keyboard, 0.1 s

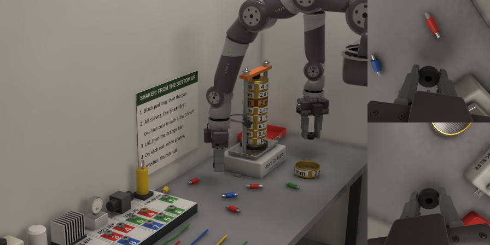R 422 687 1934, 0 100 0, -98 0 -21, 34. L 103 717 1743, 0 100 0, -2 0 100, 34. Base. Camera 776, 0 32 95, 100 1 0

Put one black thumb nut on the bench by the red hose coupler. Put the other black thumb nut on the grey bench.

R> d1 f15 e1 x8 L> f10 x6
